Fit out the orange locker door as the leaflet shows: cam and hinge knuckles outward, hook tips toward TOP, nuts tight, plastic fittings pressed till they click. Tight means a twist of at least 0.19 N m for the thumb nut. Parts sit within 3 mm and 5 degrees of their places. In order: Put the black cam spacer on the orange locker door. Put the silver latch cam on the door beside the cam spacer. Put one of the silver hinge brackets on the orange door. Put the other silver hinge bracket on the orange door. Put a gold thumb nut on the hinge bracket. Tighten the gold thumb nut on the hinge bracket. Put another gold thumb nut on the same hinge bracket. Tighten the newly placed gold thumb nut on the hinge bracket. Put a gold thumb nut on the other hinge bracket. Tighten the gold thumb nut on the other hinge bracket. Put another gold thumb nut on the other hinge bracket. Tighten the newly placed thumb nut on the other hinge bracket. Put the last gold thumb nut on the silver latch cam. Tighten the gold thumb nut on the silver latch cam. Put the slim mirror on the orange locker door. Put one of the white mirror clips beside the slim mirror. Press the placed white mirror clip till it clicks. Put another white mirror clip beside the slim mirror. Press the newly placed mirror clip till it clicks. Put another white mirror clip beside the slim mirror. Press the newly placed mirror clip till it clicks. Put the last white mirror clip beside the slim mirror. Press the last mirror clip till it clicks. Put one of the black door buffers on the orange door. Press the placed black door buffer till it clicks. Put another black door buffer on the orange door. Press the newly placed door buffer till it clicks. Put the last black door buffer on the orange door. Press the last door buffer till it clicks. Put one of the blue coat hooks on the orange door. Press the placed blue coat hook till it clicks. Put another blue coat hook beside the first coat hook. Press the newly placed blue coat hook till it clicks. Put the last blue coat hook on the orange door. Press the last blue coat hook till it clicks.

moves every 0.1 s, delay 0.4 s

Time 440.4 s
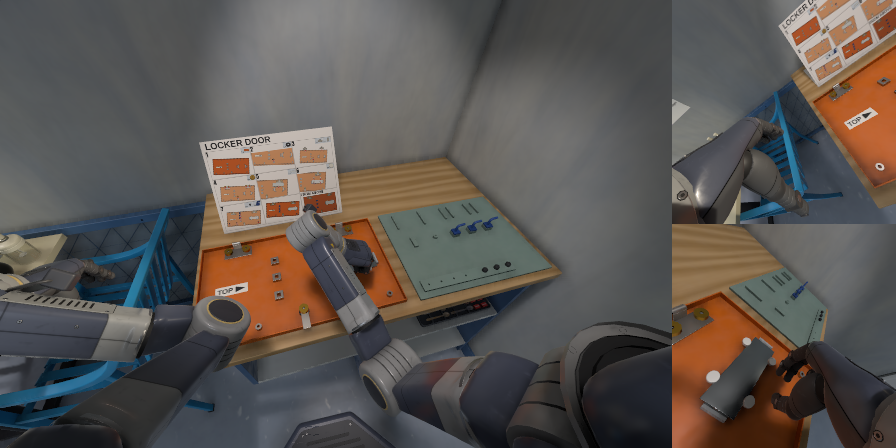C547 R520651347500600500592500539024t515528624i524567626m506566625r490541566l478539559e533633273 L390615299499600500534500406096t515512623i521394624m504394625r487393622l472396602e451610290

R567499504501468499500 L477499452500484500500e468478509
R568500504500468500500 L477500451500484500500e465469510
R568500505501468500500 L477500451499484500500e463464508
R565500505501469500500 L477500451499483500500e461461504
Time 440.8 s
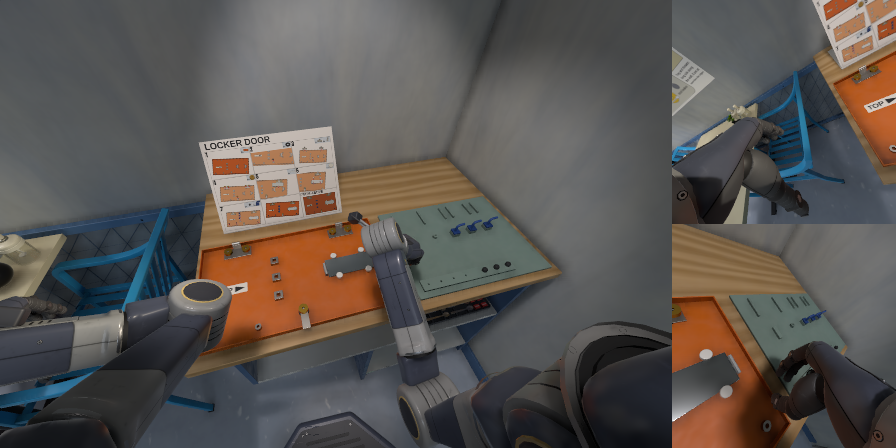C547 R550650349499600499566501576024t515528624i524566625m506566625r490541566l478539559e546638261 L380615281500600500555500416096t515512623i521394624m504394625r487393622l472396602e441603294

R562500504501471499500 L477499452499483500500e460459499
R558501503501474499500 L478499453499484501500e461461492
R554503503501477499500 L479499454499485501500e464474487
R549507503500483499500 L480499457499486500500
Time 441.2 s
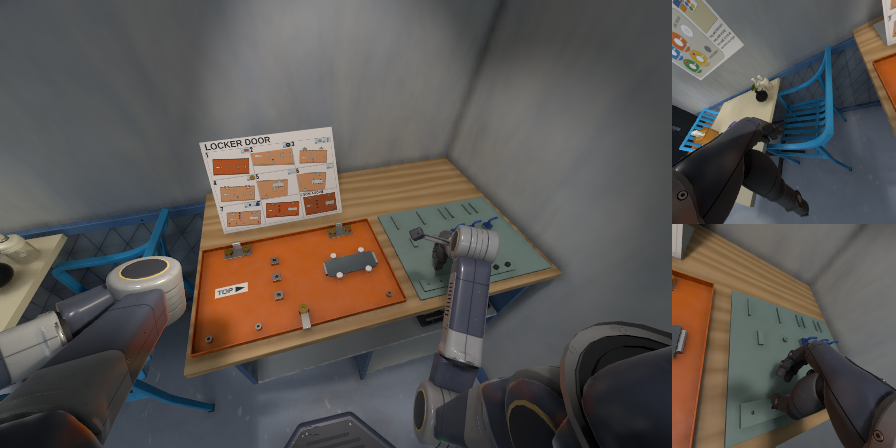C547 R577650351499600499529501596024t515528624i524566625m506566625r490541566l478539559e549638264 L371615262500600500572500430096t515512623i521394624m504394625r487393622l472396602e428592297

R544512502500489500500e525484524 L481500460500487500500
R538513502500493500500 L483500464500488501500
R531513502500496499500 L485500469499489501500
R521515500500498499500 L487500474499491500500
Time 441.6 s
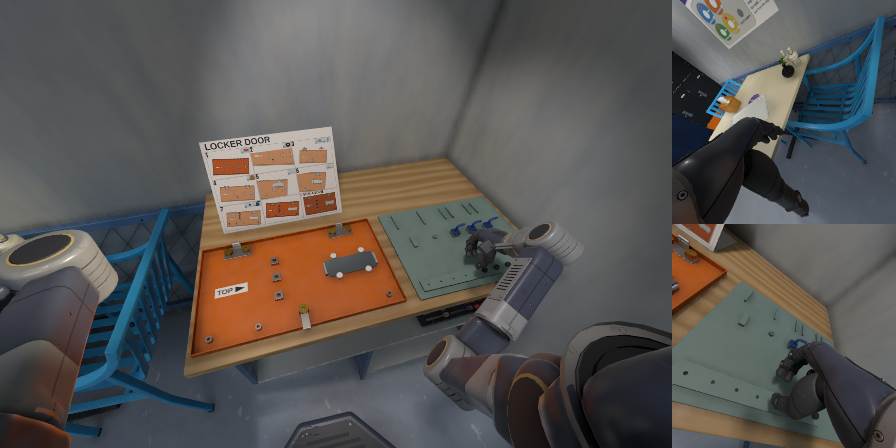C547 R605652353500600500486500599024t515528624i524566625m506566625r490541566l478539559e562631283 L360615239500600500588500452096t515512623i521394624m504394625r487393622l472396602e406576290

R511516500 L490500478500493500500
R504512500501499499500 L493500484500495501500
R501507499 L496500490500497501500
Le499498499
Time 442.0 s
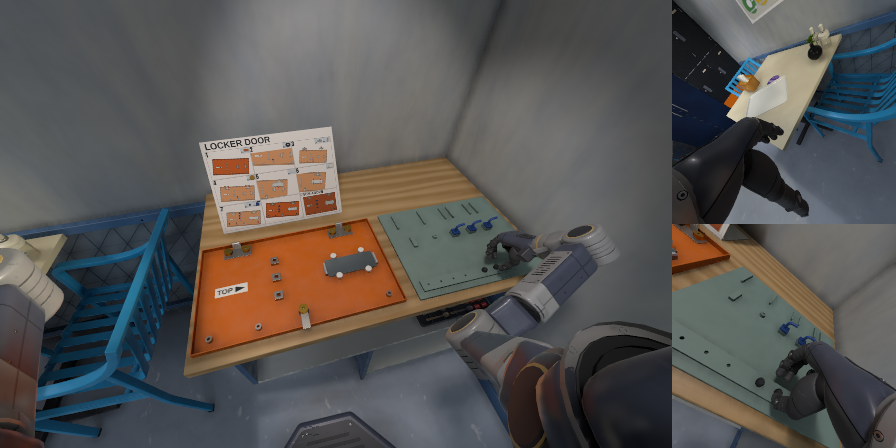C547 R620657354499600500477500597024t515528624i524566625m506566625r490541566l478539559e570626289 L354615225500600499594500467096t515512623i521394624m504394625r487393622l472396602e398576284

R500501499
L500499499
hold
hold
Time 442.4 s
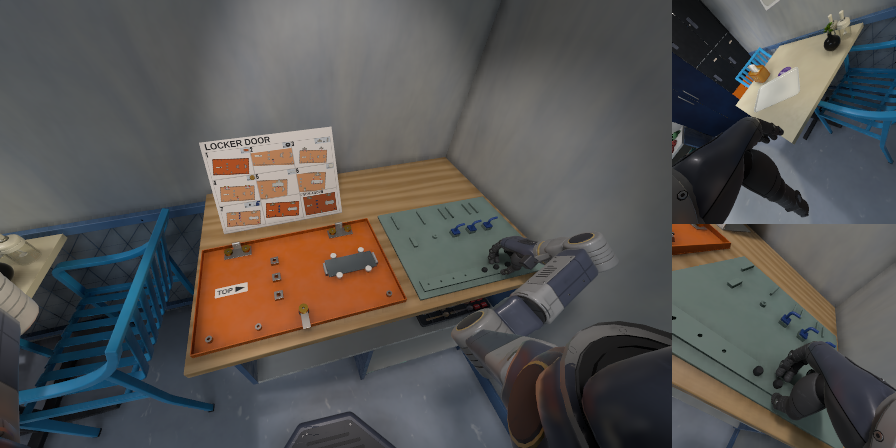C547 R623662355500600500475500597024t515528624i524566625m506566625r490541566l478539559e571626288 L350615218500600500597500475096t515512623i521394624m504394625r487393622l472396602e393576280

hold
R499500499
hold
hold
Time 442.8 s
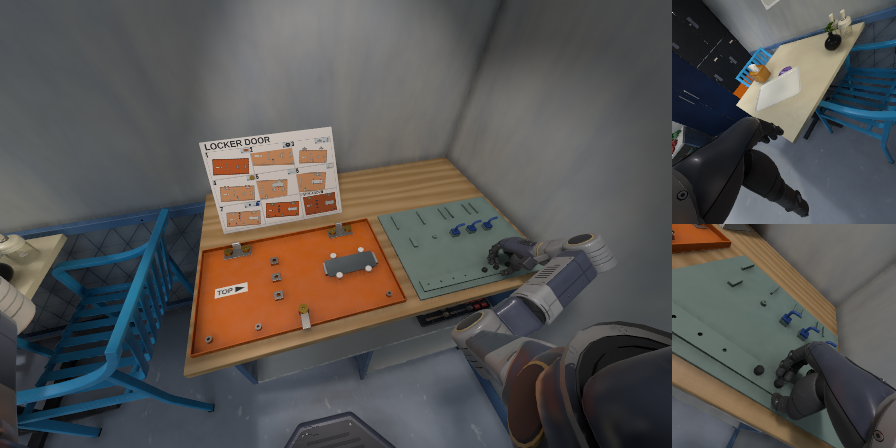C547 R623663354500600500475500597024t515528624i524566625m506566625r490541566l478539559e571626288 L350615218499600499597500475096t515512623i521394624m504394625r487393622l472396602e393575280

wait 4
R499500500
R499500501500501500500
hold
hold
hold
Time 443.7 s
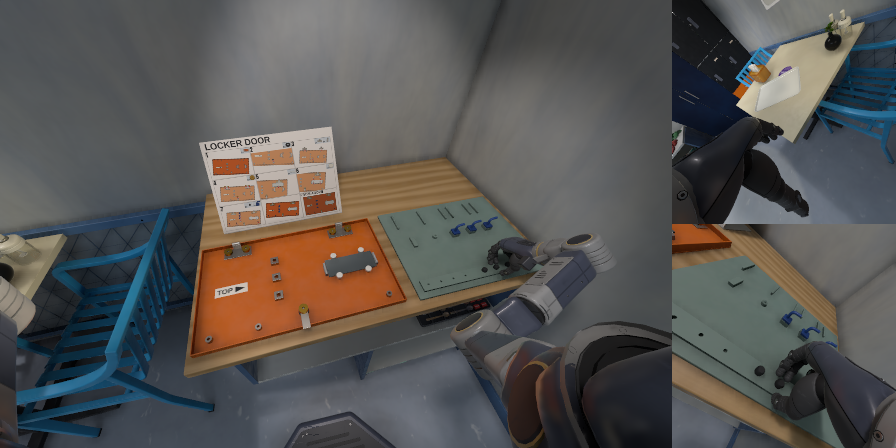C547 R622663354500600500475500597024t515528624i524566625m506566625r490541566l478539559e571626288 L350615218499600499597500475096t515512623i521394624m504394625r487393622l472396602e393575280

Rt500505500i500495500m500493501
Rm500491501
Rt500505500i500495500m500495500
Rt500505500i500494500m500496499
Rt500501500i499499500
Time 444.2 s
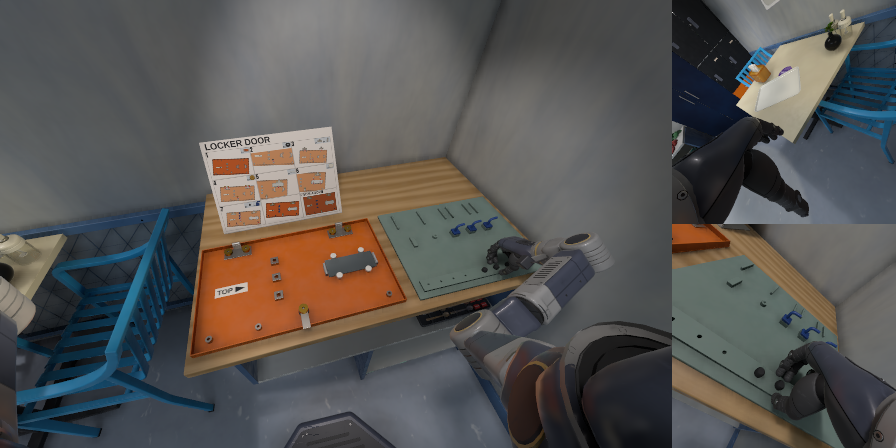C547 R622663355500600500476500597023t515528624i524566625m506566625r490541566l478539559e570626288 L350615218499600499597500475096t515512623i521394624m504394625r487393622l472396602e393575280

Rt501506498i499497499m500495499r500500499l500500499
Rt502512496i499495498m500493498r500500497l501500497
Rt502515495i499493498m499493497
Rt501514495i499493497r500500497l501501497
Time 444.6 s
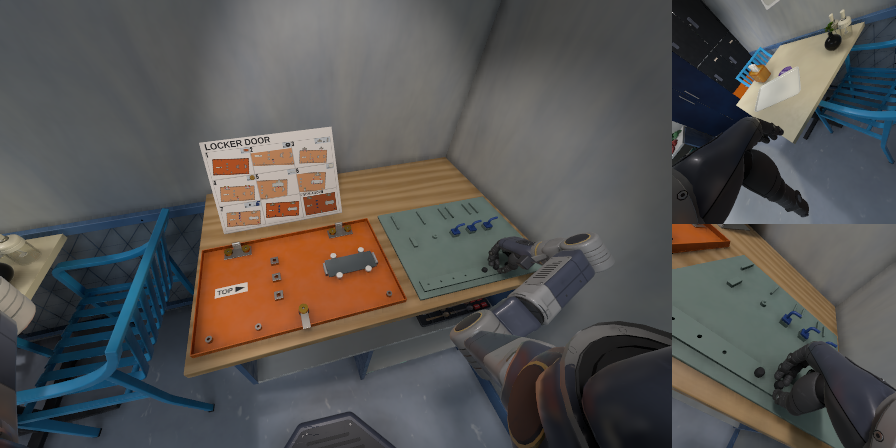C547 R622663355500600500476500597010t515534625i524559626m506558625r490541566l478539559e570626288 L350615218499600499597500475096t515512623i521394624m504394625r487393622l472396602e393575280

Ri498492497m499492496r500500497l501501497
Rt500508497i499494498m500496498
Rt500508498r500500497l500500498
Rl500500498
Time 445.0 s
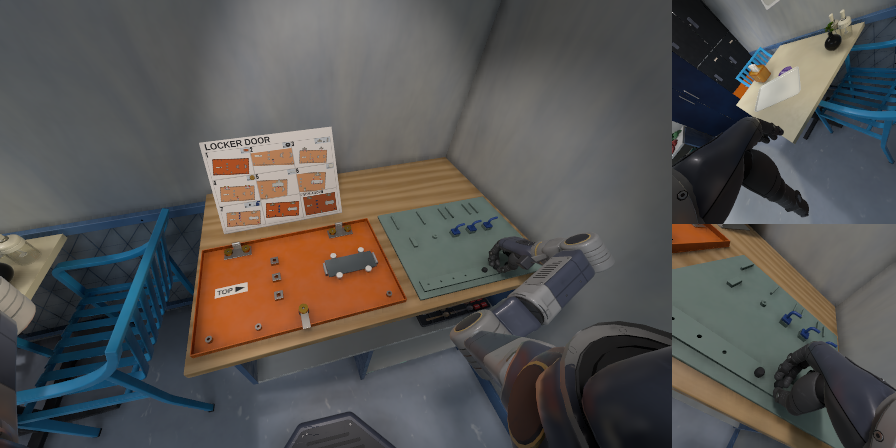C547 R622663355500600500476500597006t515536624i524559625m506555625r490540563l479539556e570626288 L350615218499600499597500475096t515512623i521394624m504394625r487393622l472396602e393575280

Rr500501497l500500498
hold
R500497499
R500492499t500509497r500501498l500501499
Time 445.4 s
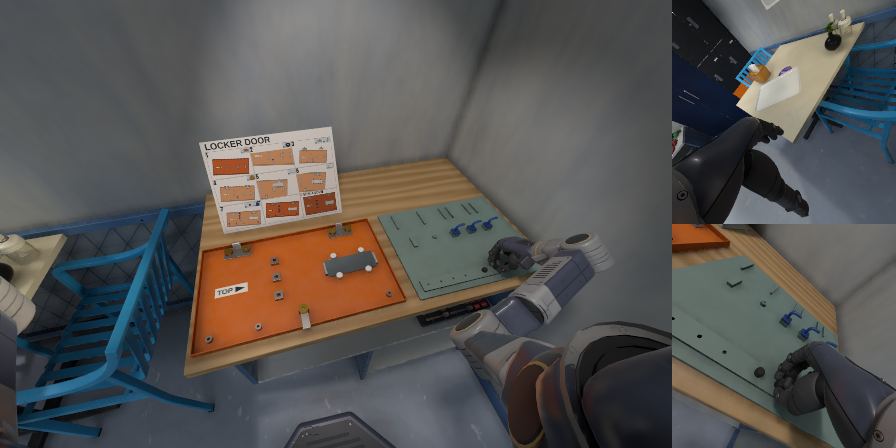C547 R622663355500600500476500597006t515536624i524559625m506555624r490540560l479540554e570626288 L350615218499600499597500475096t515512623i521394624m504394625r487393622l472396602e393575280

R494486498
R485480496
R471477492
R458475488r499501500l500501500
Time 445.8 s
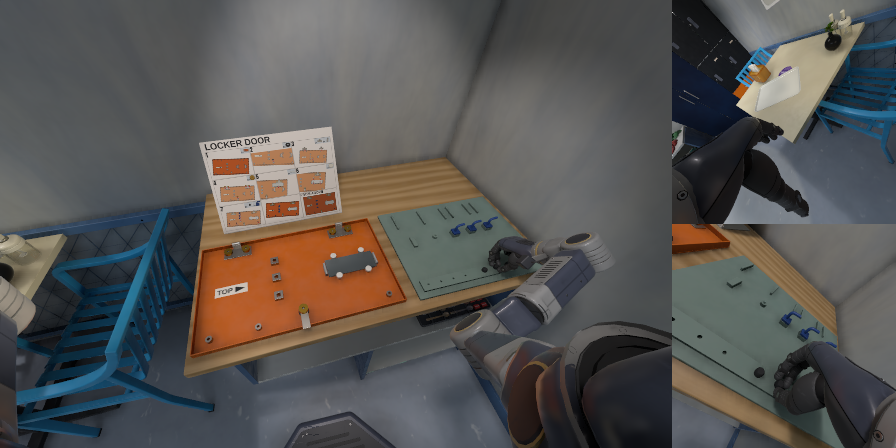C547 R622662355500600500476500597006t515536624i524559625m506555625r490541557l479540552e570626288 L350615218499600499597500475096t515512623i521394624m504394625r487393622l472396602e393575280

R446479485t500509497
R438487484t500511496i498493498m500495498
R434494483t501513496i498492498m500494498
R433498482i498492497
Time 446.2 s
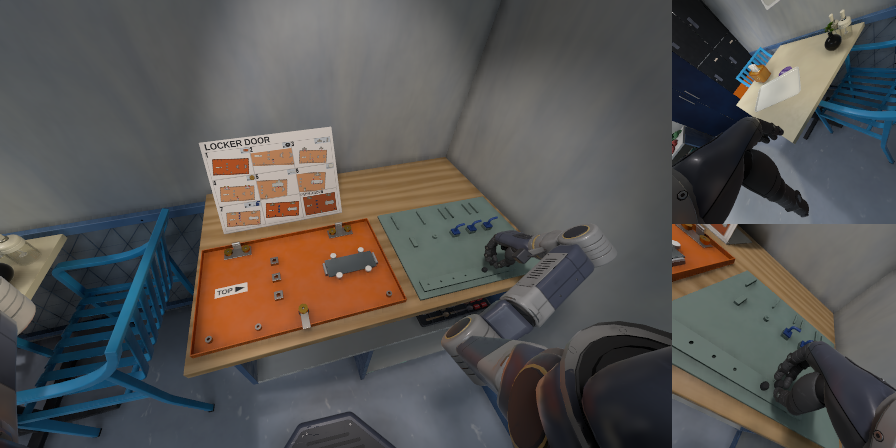C547 R610652352501600500476500597006t515536624i524559625m506555625r490542556l478541551e564630284 L350615218499600499597500475096t515512623i521394624m504394625r487393622l472396602e393575280

R433500482t501513495i498491496m500493497
R433500482500499501500i498491497
R433500482
R433500482
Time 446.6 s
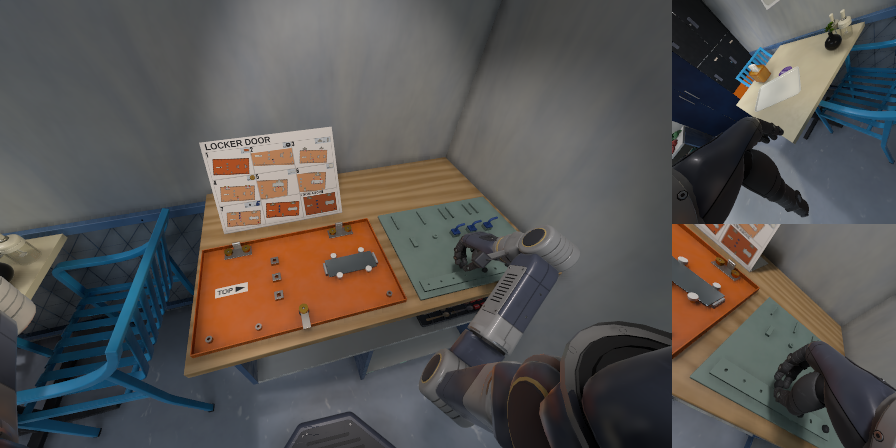C547 R585648346501600500476500597006t515536624i524559626m506555625r490543556l478542551e554636273 L350615218499600499597500475096t515512623i521394624m504394625r487393622l472396602e393575280

R434500482
R434500483
R434500483
R434500482
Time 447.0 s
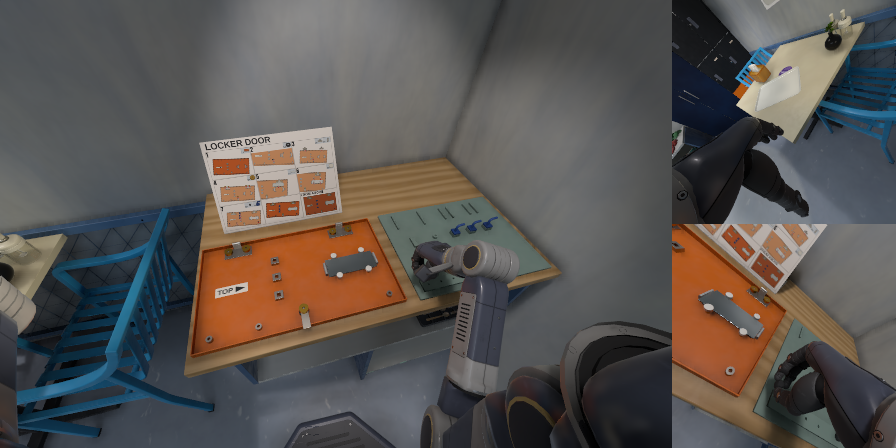C547 R555648338501600500475500597005t515536624i524559625m506554625r490543556l478542551e550639253 L350615218499600499597500475096t515512623i521394624m504394625r487393622l472396602e393575280

R434500482499500501500
R434500483
R434500483500500501500
R434500482
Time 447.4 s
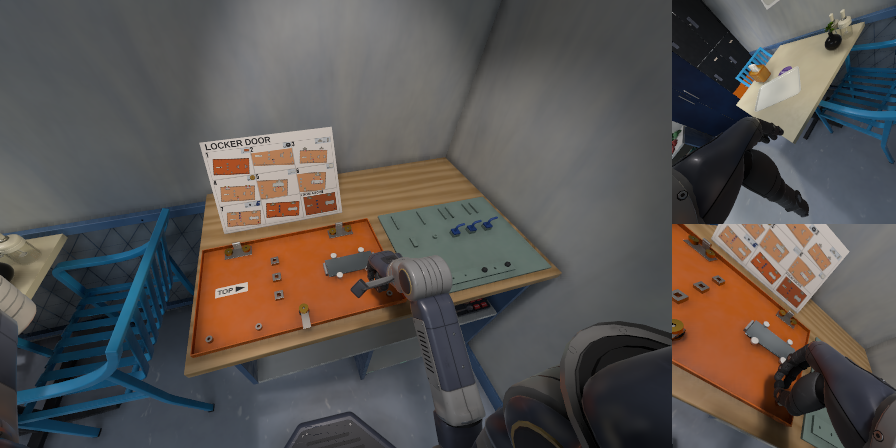C547 R525648330501600500475500597005t515536624i524559625m506554625r490543556l478542551e553639244 L350615218500600499597500475096t515512623i521394624m504394625r487393622l472396602e394575280

R435500482
R438501483
R444504485
R451509487500499501500
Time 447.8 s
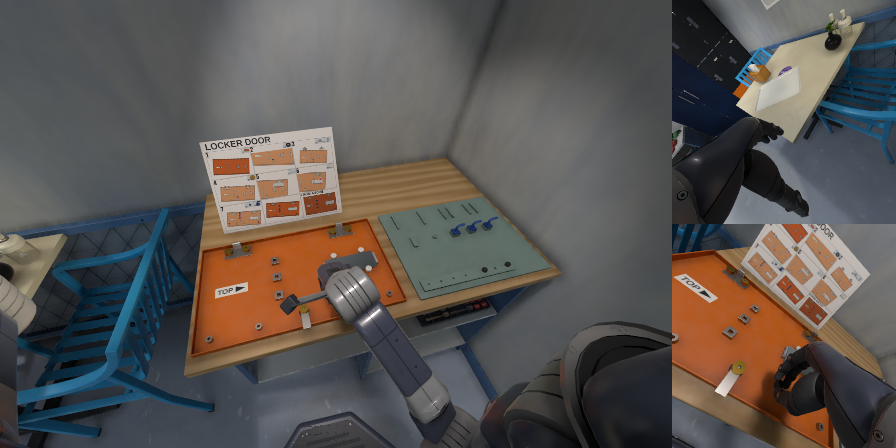C547 R495648323501600500475500597005t515536624i524559625m506554625r490543556l478542551e552639252 L350615218500600499597500475096t515512623i521394624m504394625r487393622l472396602e394575280

R459511488
R466512490
R475513493
R487516496
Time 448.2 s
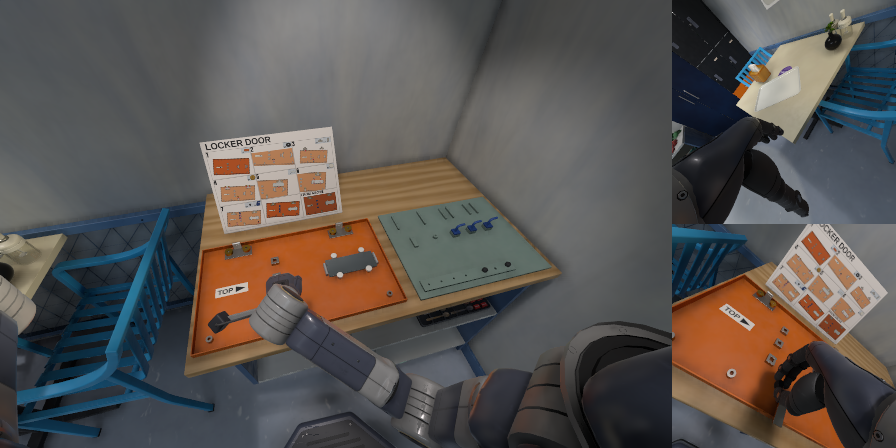C547 R465651315501600500475500597005t515536624i524559625m506554625r490543556l478542551e537636266 L351615218500600499597500475096t515512623i521394624m504394625r487393622l472396602e394575280

R495514498
R500510499
R502506499
hold
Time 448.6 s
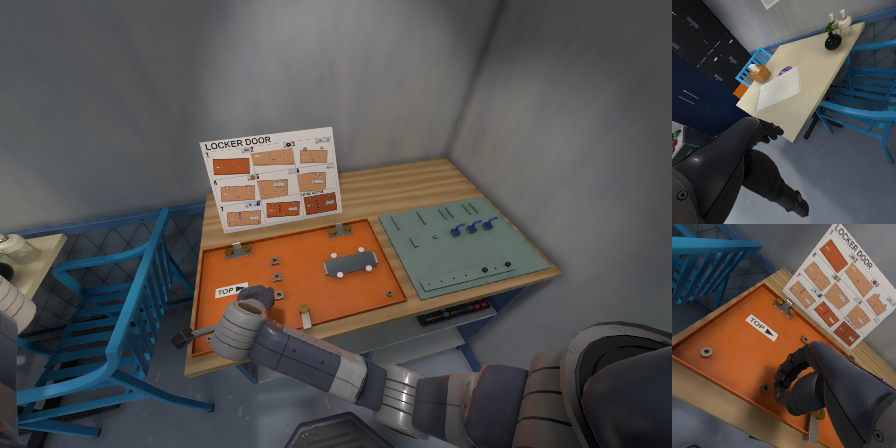C547 R454657312500600500474500597005t515536624i524559625m506554625r490543556l478542551e532634268 L351615218500600499597500475096t515512623i521394624m504394625r487393622l472396602e394575280

hold
hold
Rt500513496
hold
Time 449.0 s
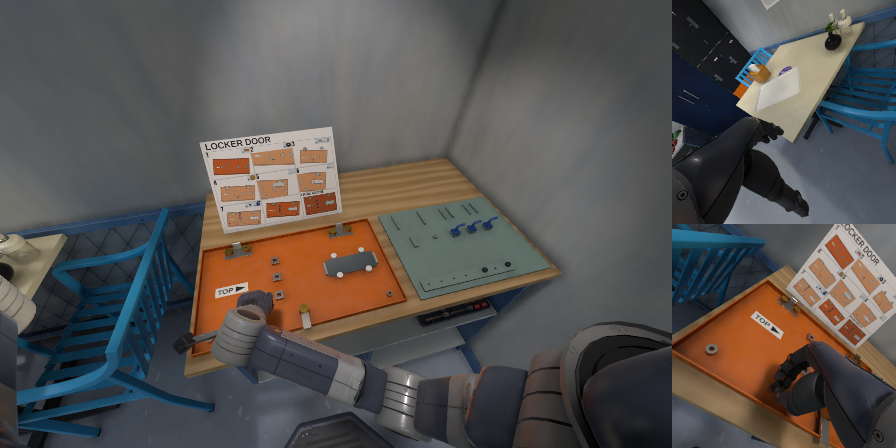C547 R453660312500600500474500597005t515536624i524559625m506554625r490543556l478542551e532635267 L351615218499600499597500475096t515512623i521394624m504394625r487393622l472396602e394575280

R502499500
hold
hold
hold
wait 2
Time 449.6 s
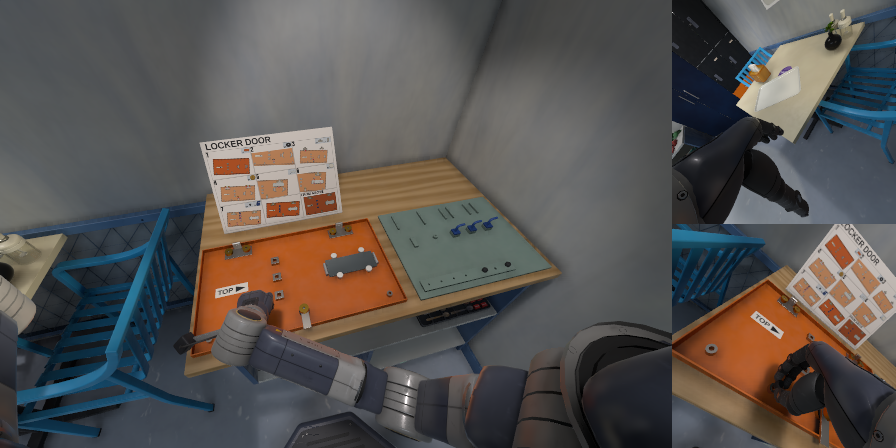C547 R453660312500600500474500597005t514536624i524558625m506554625r490543556l478542551e533635267 L351615218500600499597500475096t515512623i521394624m504394625r487393622l472396602e394575280

Rt500512496i499492497m500494497
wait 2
R501500499
R500502498
R500504498
R501504499
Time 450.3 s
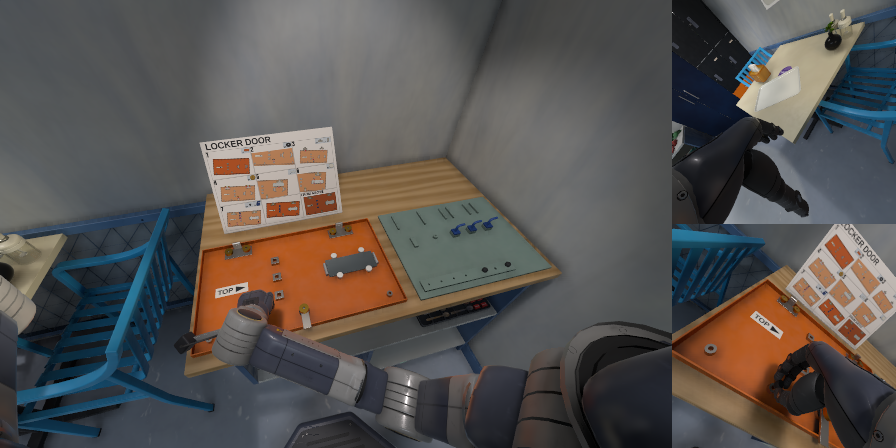C547 R453660312500600500474500597005t514536624i524558625m506554625r490543556l478542551e533635267 L351615218500600499597500475096t515512623i521394624m504394625r487393622l472396602e394575280

R502503499
R502502500
hold
Rt502512496
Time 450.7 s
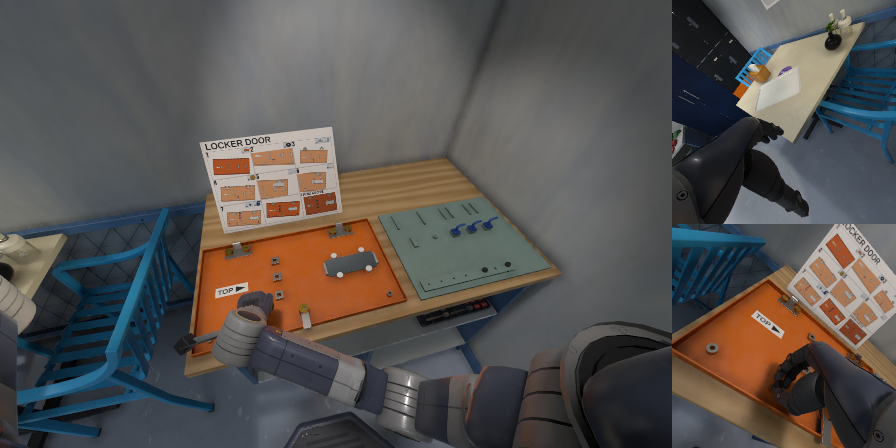C547 R453661312500600500474500597005t514536624i525558625m506554625r490543556l478542551e533635267 L351615218500600499597500475096t515512623i521394624m504394625r487393622l472396602e394575280

hold
hold
R501499499
R501496499t502514496
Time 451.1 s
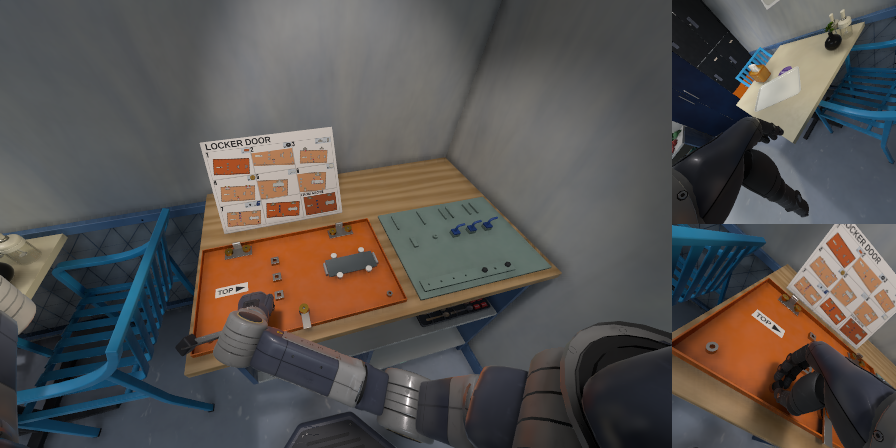C547 R453662312500600500474500597005t514536624i524557625m506554625r490543556l478542551e533635267 L351615218500600499597500475096t515512623i521394624m504394625r487393622l472396602e394575280

R501496500
R500498501
R501501501t501512496
R501502500t501510497i498494498
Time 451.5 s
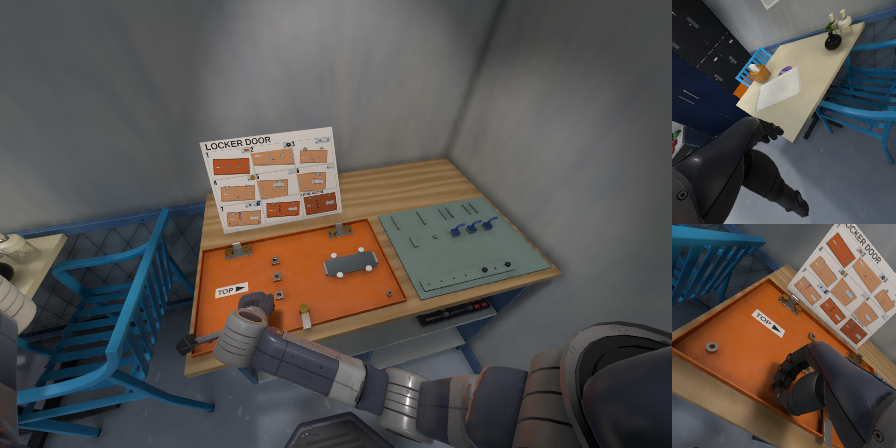C547 R453662312500600500474500597005t514536624i524558625m506554625r490543556l478542551e533635267 L351615218500600499597500475096t515512623i521394624m504394625r487393622l472396602e394575280

R501503499t501509497m500495498
R501502499t501508497i498495498m500496498
R501502499t501508498
Rt501510497
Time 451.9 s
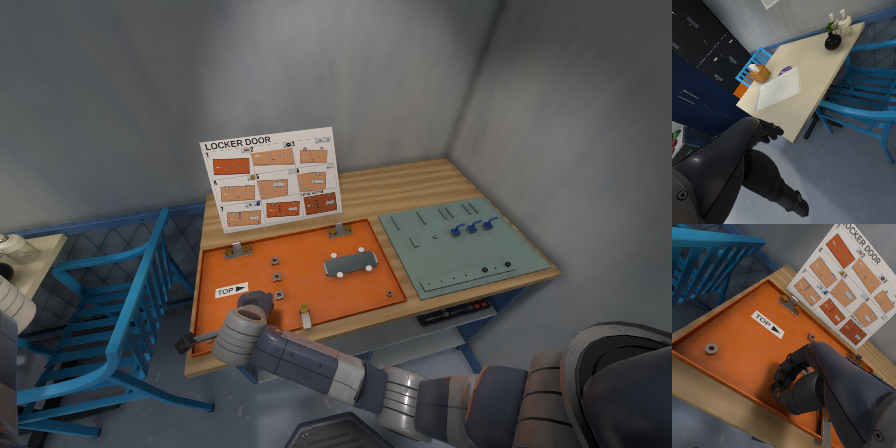C547 R453662312500600500474500597005t514536624i525558625m506554625r490543556l478542551e533635267 L351615218500600499597500475096t515512623i521394624m504394625r487393622l472396602e394575280

Rt502513496i499493498m500494497
Rt502515495
R501501499i498492497m499494497
R501499499
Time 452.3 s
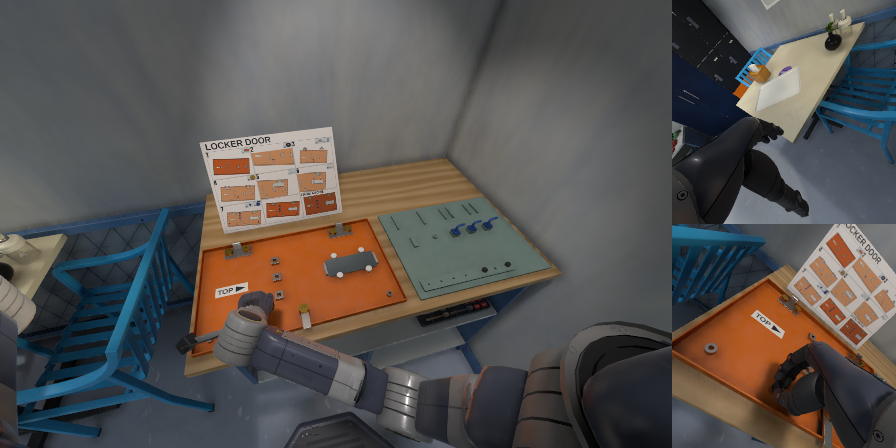C547 R453662313500600500474500597006t514535624i524558625m506554625r490543556l478542551e533635267 L351615218499600499597500475096t515512623i521394624m504394625r487393622l472396602e394575280

R501497498
R502496497
R502498496t501512497i499493498m500495498
R502501497t501509497i499494498m500496498
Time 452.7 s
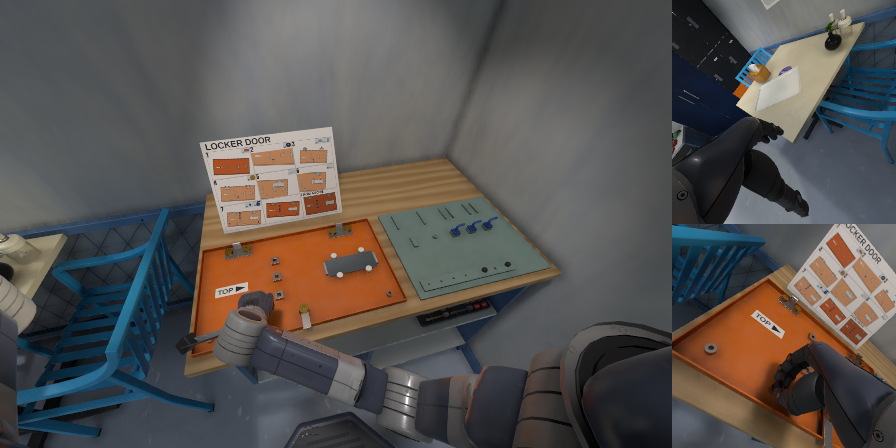C547 R453662313500600500474500597005t515535624i524558625m506554624r490543556l478542551e533635267 L350615218500600499597500475096t515512623i521394624m504394625r487393622l472396602e394575280

R501502499
R501502499t501508498m500496498
R501502499
Rt501510497
